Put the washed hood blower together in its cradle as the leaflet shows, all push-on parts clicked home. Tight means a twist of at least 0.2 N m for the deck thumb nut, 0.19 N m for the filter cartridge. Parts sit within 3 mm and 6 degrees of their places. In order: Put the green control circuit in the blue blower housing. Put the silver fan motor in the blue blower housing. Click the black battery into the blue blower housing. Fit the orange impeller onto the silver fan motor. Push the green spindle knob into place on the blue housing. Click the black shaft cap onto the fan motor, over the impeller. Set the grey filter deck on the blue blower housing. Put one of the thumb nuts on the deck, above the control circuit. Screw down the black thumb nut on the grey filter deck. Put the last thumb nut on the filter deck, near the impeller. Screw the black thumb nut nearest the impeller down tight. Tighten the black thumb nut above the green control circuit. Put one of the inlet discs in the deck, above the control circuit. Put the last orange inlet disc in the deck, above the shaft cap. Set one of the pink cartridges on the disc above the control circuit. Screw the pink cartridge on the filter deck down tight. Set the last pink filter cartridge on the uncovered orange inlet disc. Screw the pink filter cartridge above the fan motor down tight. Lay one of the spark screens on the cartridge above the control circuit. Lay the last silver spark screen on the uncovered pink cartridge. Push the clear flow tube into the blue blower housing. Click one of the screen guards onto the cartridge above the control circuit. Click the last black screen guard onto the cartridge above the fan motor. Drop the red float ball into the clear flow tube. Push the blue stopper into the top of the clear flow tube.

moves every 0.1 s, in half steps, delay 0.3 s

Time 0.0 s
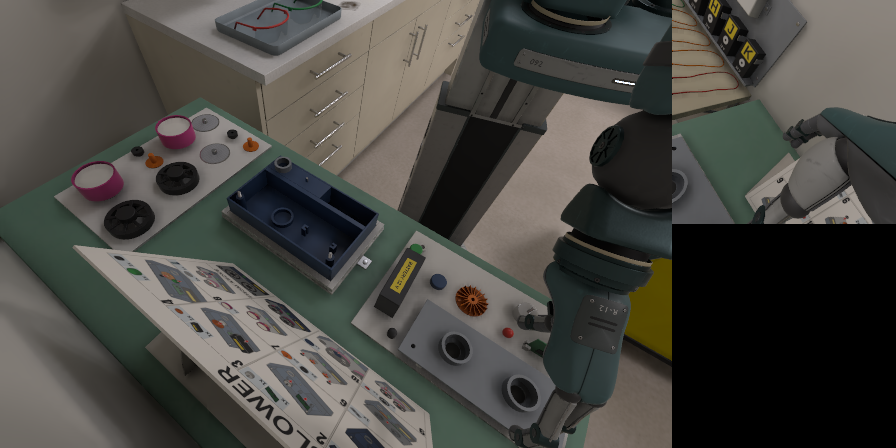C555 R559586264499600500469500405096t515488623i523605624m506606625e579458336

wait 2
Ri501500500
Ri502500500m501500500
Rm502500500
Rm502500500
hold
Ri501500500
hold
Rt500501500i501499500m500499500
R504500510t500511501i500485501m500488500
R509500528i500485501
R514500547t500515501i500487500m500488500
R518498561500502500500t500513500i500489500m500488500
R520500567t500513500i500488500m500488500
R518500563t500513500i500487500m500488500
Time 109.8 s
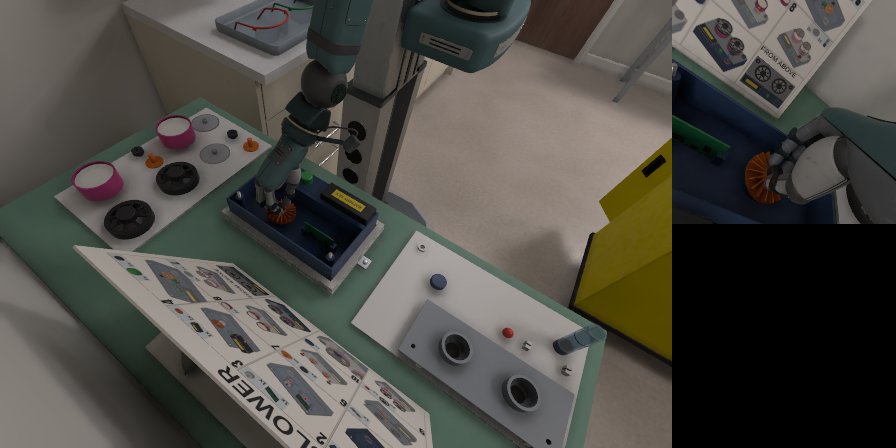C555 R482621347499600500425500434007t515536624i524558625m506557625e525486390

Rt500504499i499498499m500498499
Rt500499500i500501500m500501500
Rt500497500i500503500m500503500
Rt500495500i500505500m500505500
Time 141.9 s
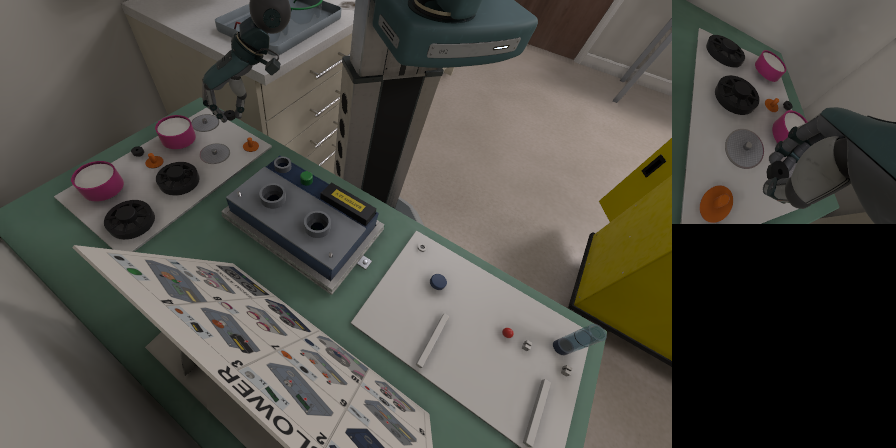C555 R450610403499600500403499477017t514530625i525561626m506564625e503474419

R564498402500472500500
R566500402500470500500
R568502400500470500500t503515496
R566502400498470498500
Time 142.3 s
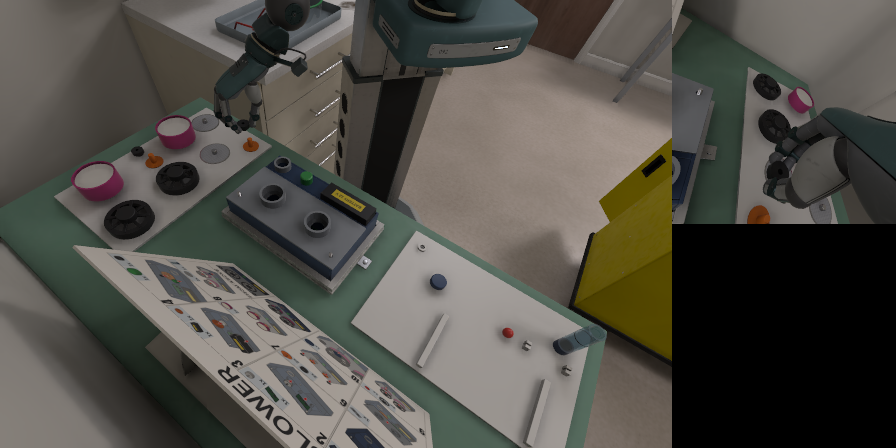C555 R461607387500600500408500460017t514530625i525561626m506564625e510470413

R566502400498470498500
R568500400498470500500
R568500400498470500500
R568502400500472498500
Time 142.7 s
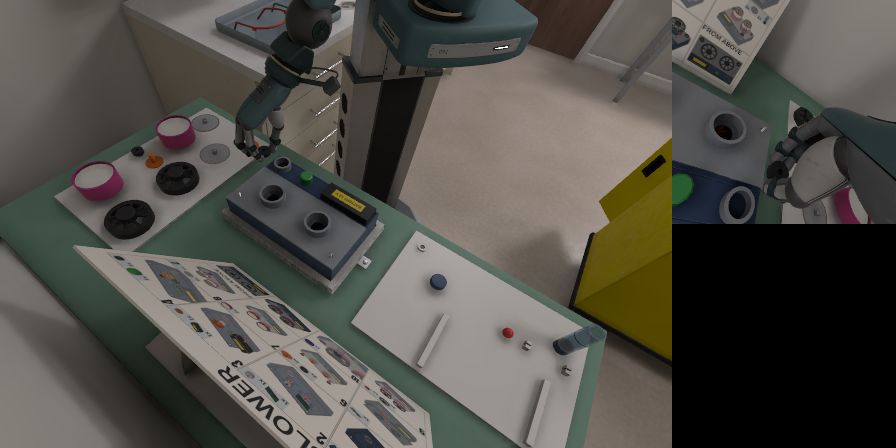C555 R474607367500600501419500441017t515530625i525561626m506564625e516470403

R568502400500472498500
R568500400498472500500
R570500403498474500500
R565502408498476498500
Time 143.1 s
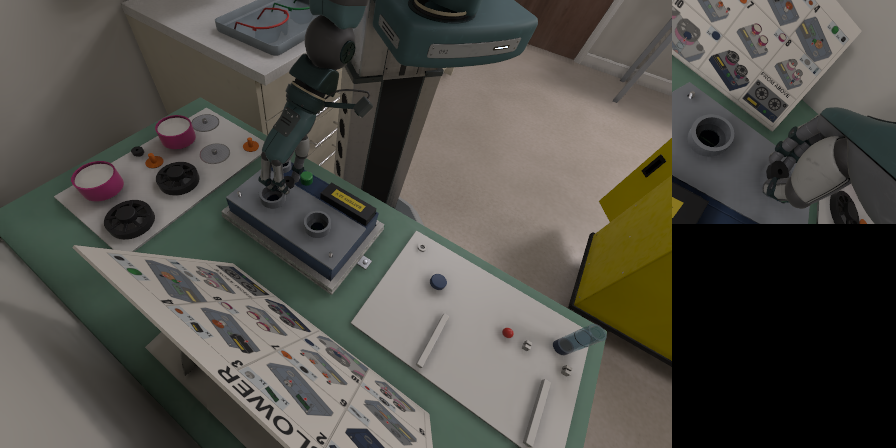C555 R489607344500600501436501423017t515530625i525561626m506564625e524471391

R559504416500480498500
R549510432500484500500
R538518449498488500500
R523526471
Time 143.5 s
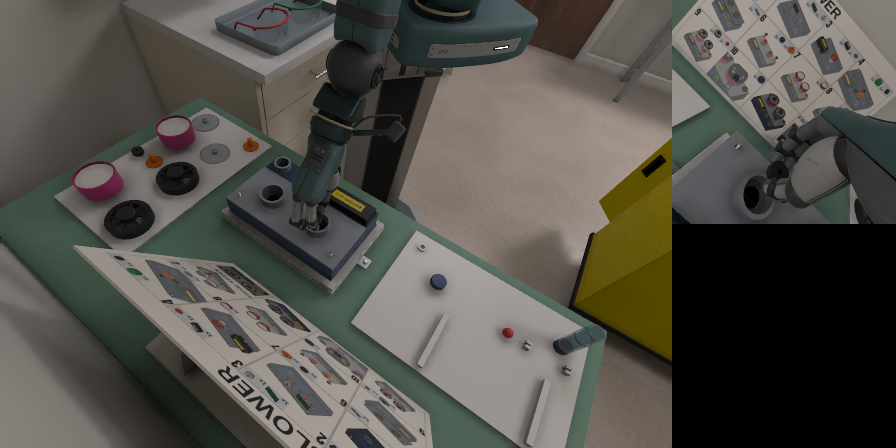C555 R501607327500600501449500414017t515530625i525561626m506564625e530473385

R510526488
R504516498
hold
hold
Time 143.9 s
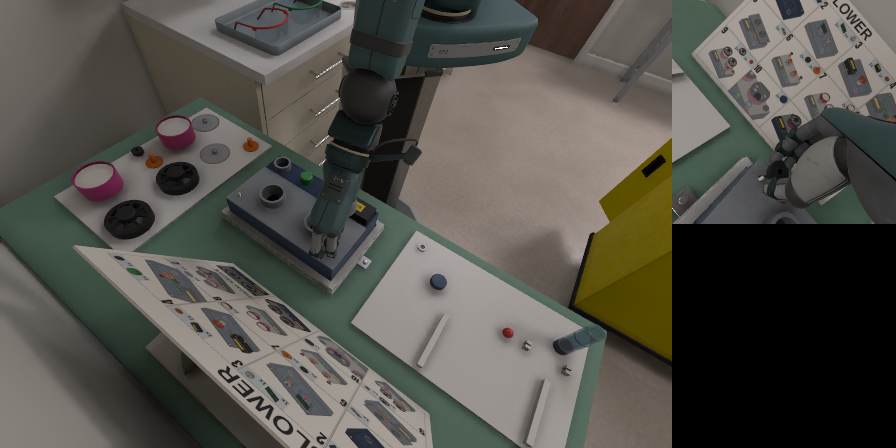C555 R507612318500600500455500410017t515530625i525561626m506564625e532478377

hold
R500502498496498502500
R500502498492500504500
R500504500
R500508500
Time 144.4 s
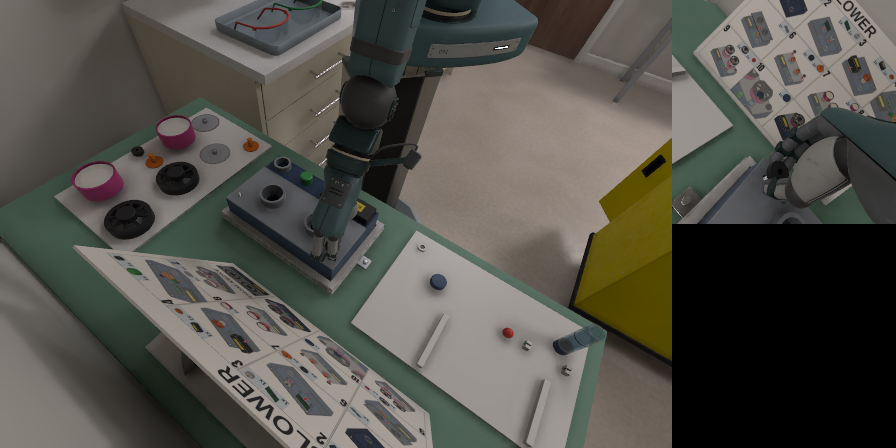C555 R507612318500600500455500410017t515530625i525561626m506564625e532479377

R500510500
R500510500
R500508500
R500508500t504515495m500494498
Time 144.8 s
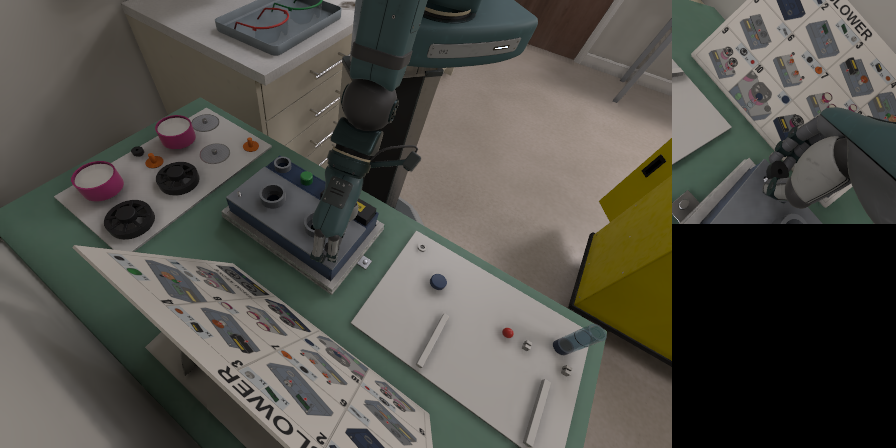C555 R507614318498600496455496411017t515530625i525561626m506564625e531480375

hold
R500502500
hold
hold
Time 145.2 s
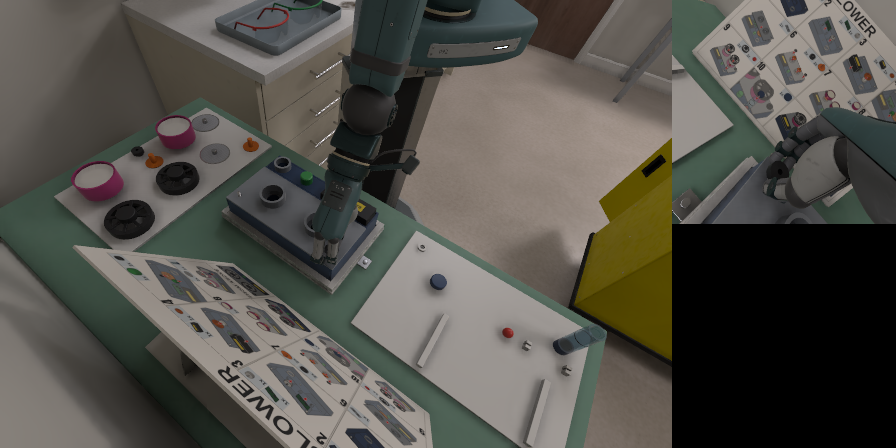C555 R507615318498600496455496411016t515531625i524561626m507563625e531481375

Rt501507498i499496499m500497499
Rt500499500i500499500m500499500
Rt500498500i500502500m500502500
Rt500496500i500504500m500504500
Rt500491500i500513500m500511500
Rt500479500i499524499m500522500
Rt499483500i499519500m500516500
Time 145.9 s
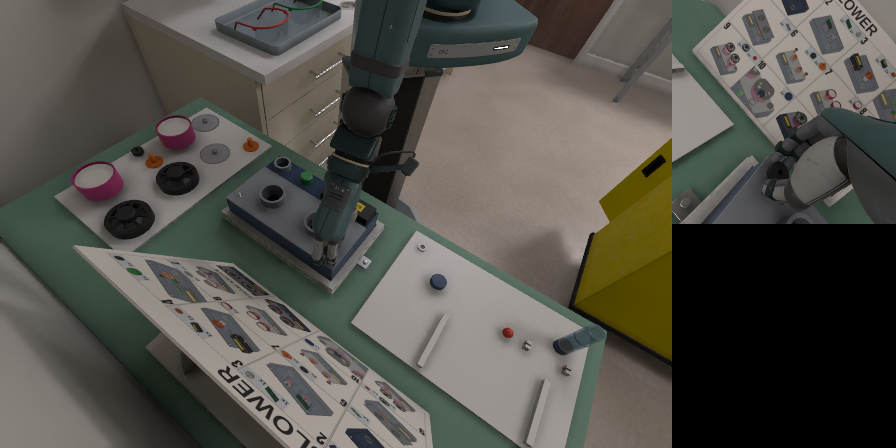C555 R507616318498600496455496411020t516529625i525562626m507565625e531481374

hold
hold
hold
hold
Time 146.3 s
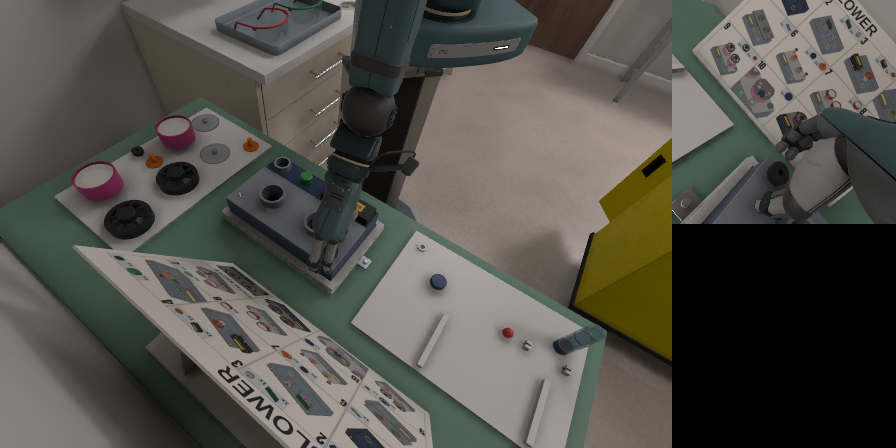C555 R507615318498600496455496411059t516510625i524584626m507584625e531481374

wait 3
R487500477504500498500
R476500457506500498500
R487500462506498498500
R507500474502496500500
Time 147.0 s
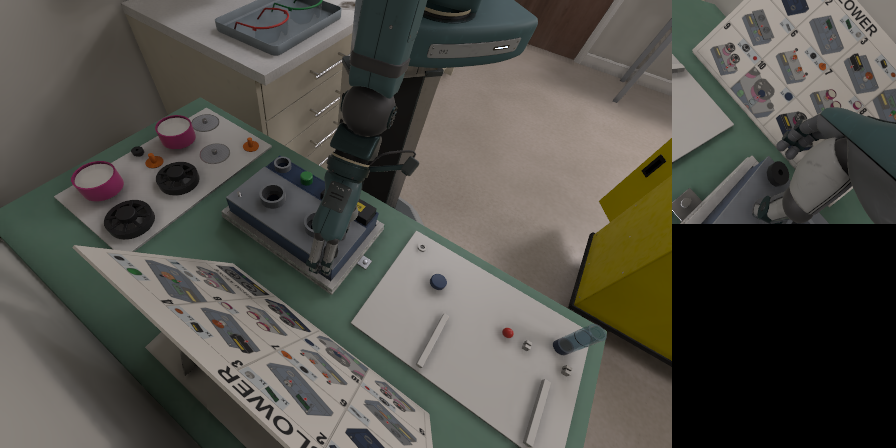C555 R507616318499600497455497411060t515509625i524585626m507584625e531481374

R509498476500496500500t500504500
R501498474t501506500
R491500476t500508500
R483500481t499510500
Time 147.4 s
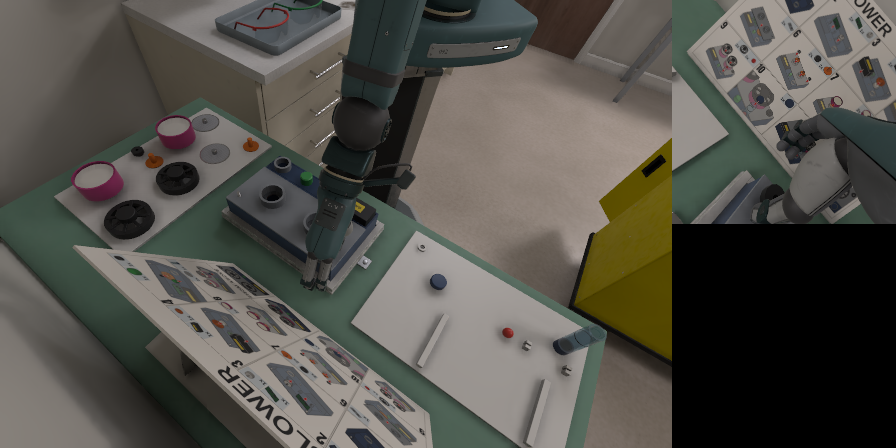C555 R506616310500600501458500409065t515504624i524585626m507584625e531484372

R476498489498502502500t496511500
R474500497498504500500t494509500
R476500507498504500500t489509500
R479502517500504500500
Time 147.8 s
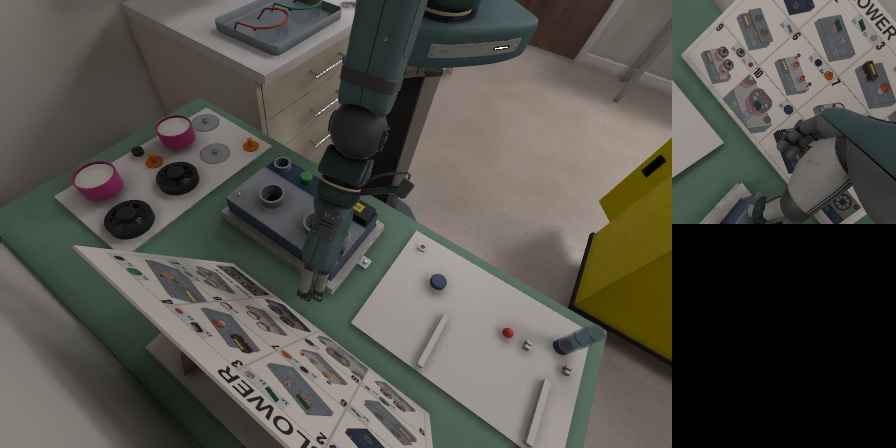C555 R504616307500600501457500410063t522507624i524585626m507584625e531485371

R491502524t488498500
R503502524t492494500
R511500522t495491500
R515500519t499492500
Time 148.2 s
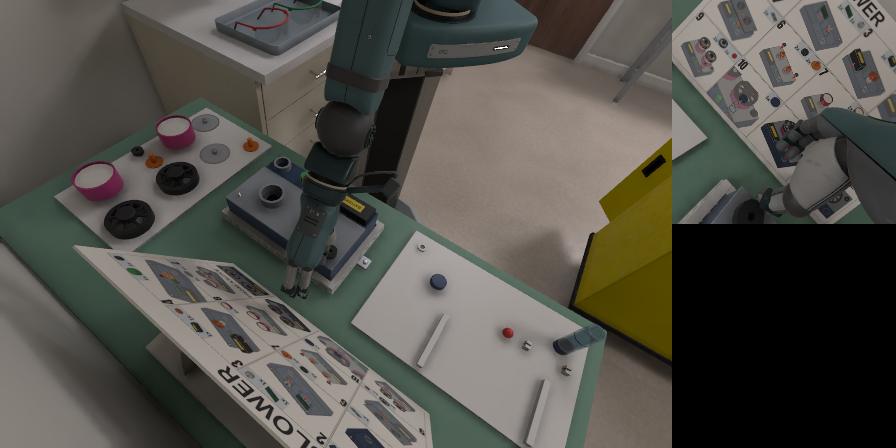C555 R499616308500600500453500412050t515519624i524585626m507584625e528485372

R522502511500498500500t502492500
R524500501500496500500t504493500
R522500491500494500500t507495500
R521500485500494500500t509497500
